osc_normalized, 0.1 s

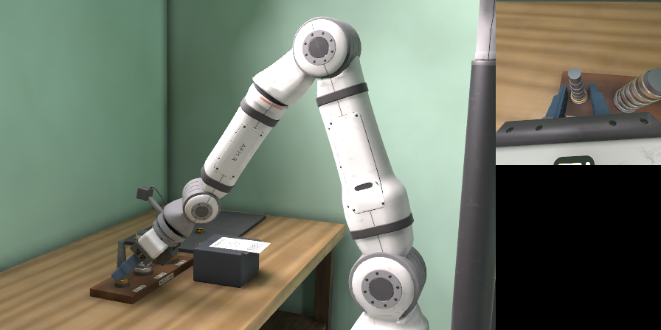R 578 16 49, 71 12 -69, 17 -99 0, 34. Base. Camera -77 1003 465, 36 -92 -17, -93 -37 2

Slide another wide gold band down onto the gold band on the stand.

[0.001, 0.000, 0.070, 0.000, 0.000, 0.000, 0.38, 0.000, 0.000, 0.000]
